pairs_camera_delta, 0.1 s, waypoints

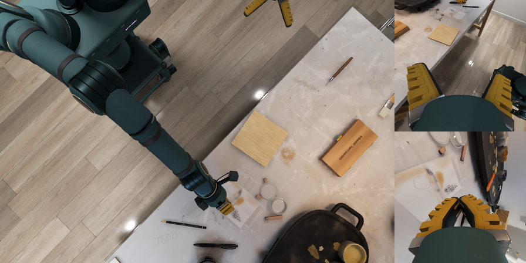R 94 240 863, 53 60 59, 37 47 -81, 0. L 209 -332 809, -21 84 50, -95 -29 9, 87. Camera 977, 0 -9 -100

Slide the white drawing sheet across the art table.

R: position x=+35 y=+9 z=+32 rotation rx=-8.4 ry=+1.7 rz=-7.3 | L: position x=+0 y=+0 z=+0 grip=+1
